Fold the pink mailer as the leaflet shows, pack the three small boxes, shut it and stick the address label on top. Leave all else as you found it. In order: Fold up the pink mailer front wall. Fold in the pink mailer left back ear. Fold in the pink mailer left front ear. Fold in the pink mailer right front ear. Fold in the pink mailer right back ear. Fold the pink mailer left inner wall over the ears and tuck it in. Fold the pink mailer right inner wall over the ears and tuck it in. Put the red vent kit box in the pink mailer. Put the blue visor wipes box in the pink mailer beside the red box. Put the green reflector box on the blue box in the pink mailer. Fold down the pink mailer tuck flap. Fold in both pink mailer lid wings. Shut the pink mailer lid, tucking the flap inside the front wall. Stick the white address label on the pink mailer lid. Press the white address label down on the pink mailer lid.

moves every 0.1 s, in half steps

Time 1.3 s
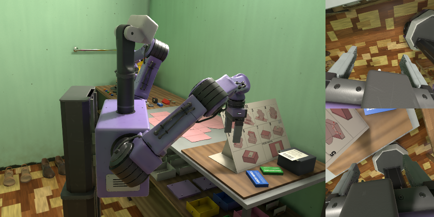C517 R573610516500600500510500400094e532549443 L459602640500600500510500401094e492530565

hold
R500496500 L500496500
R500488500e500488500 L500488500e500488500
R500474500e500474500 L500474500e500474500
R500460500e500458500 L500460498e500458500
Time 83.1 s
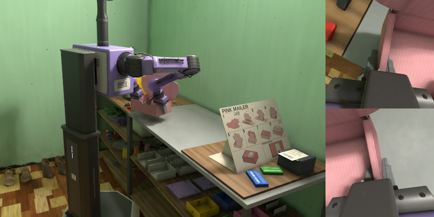C517 R505643695528590533576500435013e537552618 L462643733528590533576500435013e388552755

B500500577
B500500580
B500500582
L500498498 B500500584
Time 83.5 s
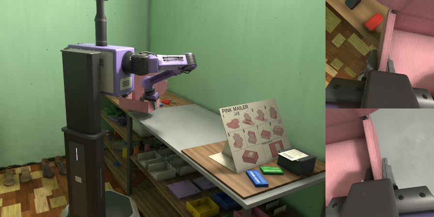C517 R487643716520590538589500455013e536552648 L436643742520590539589500455013e359552746

B500500586
B500500587
B500500588
B500500588
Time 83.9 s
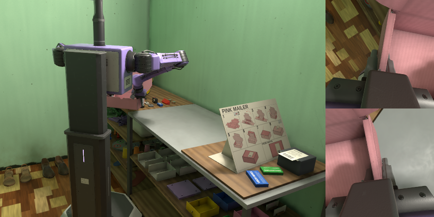C517 R462643733509590542598500479013e527552679 L406643745509590542598500479013e331552729

B500500587
B500500585
R498500500 B500500584
B500500582
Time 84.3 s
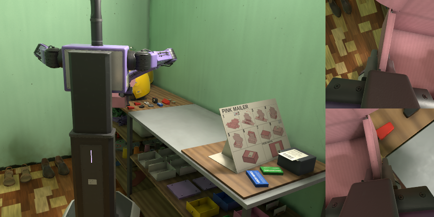C517 R434643742499590543600500504013e510552707 L377643741498590543600500504013e308552707

B500500578
B500500574
R500498500 B500500571
B500500567
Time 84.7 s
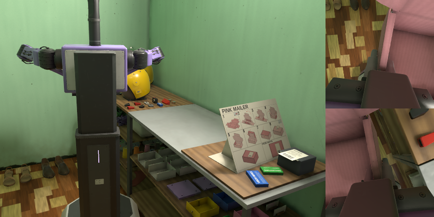C517 R409643745489590542597500525013e490552728 L353643731489590542597500526013e293552682

B500500562
B500500557
B500500552
L504500500 B500500545
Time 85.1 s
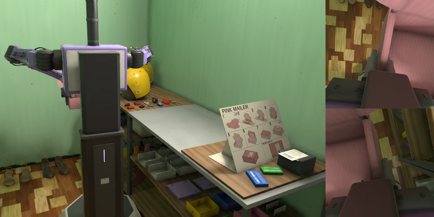C517 R390643743483590540591500541013e472552740 L337643720482590540591500541013e286552661

B500500539
B500500533
R500500500 B500500527
B500500519
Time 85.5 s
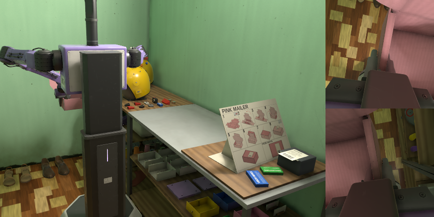C517 R380643741479590538587499549013e460552746 L329643713479590538587500549013e283552649

B500500512
R502498500 L504498502 B500500506
B494500502
B481500500
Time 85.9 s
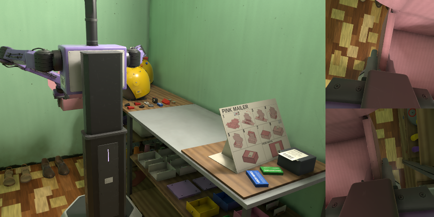C517 R378643740479590537587500550013e458552746 L329643711478590537586500550013e283552645

L504498498 B465500500
R503494492 B452500500
B444500500
B442500500
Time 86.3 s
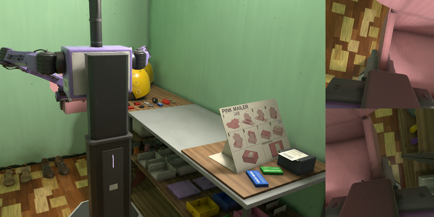C517 R389642721478590538587500550013e467552730 L339643693478590538586500550013e292552629

B446500500
B455500500
B468500500
B484500500
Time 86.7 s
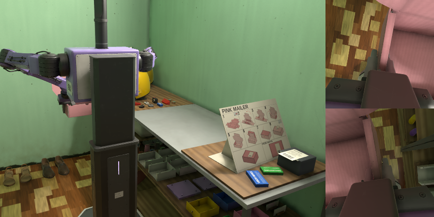C517 R398642706478590538586500550013e477552714 L348642677478590538586500550013e302552613

B496500497
B501500490
B501500480
R502498500 L504498500 B500500471
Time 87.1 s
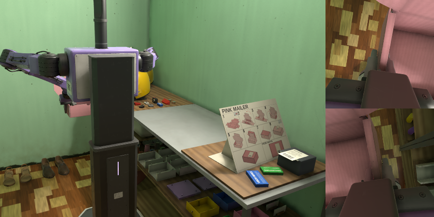C517 R401643708480590538588500547013e481552711 L350643681480590538588500547013e303552615

B500500462
L506498499 B500500453
R500500502500502500500 B500500445
B500500439
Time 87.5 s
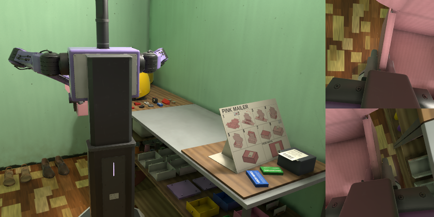C517 R418643711486590541594499534013e496552704 L364643691485590541594500534013e307552632

R500500500 B500500433
L504498500 B500500428
B500500423
L504498500500502500500 B500500420
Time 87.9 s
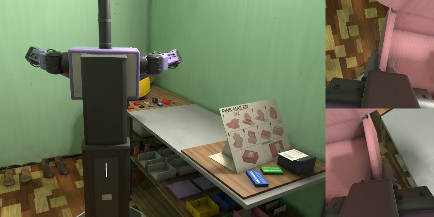C517 R444643710495590543599499513013e517552687 L387643703494590543599500513013e317552656

R500500500 B500500417
B500500416
B500500416
B500500417
